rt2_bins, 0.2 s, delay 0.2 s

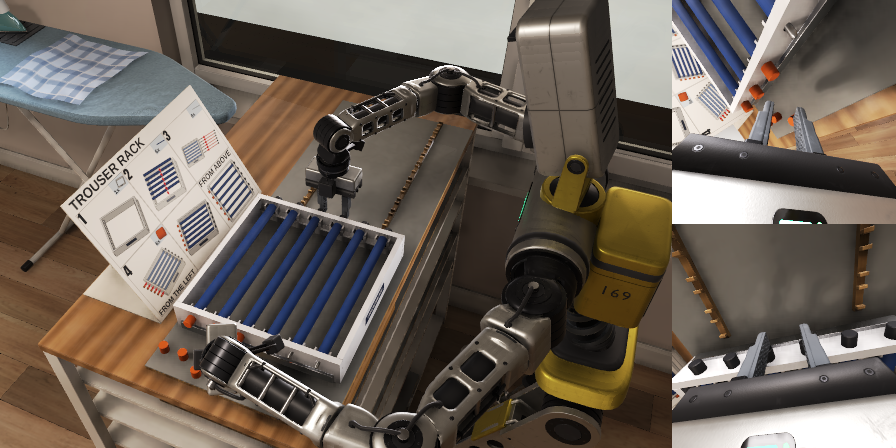R 503 -71 56, 0 0 -100, -100 1 0, 42. L 539 367 74, 45 -44 -78, -35 72 -61, 28. Base. Camera 67 906 1063, 29 -65 -70, -92 -39 -2

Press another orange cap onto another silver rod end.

0 128 128 128 128 128 128 159 132 132 131 160 112 113 191 128 128 128
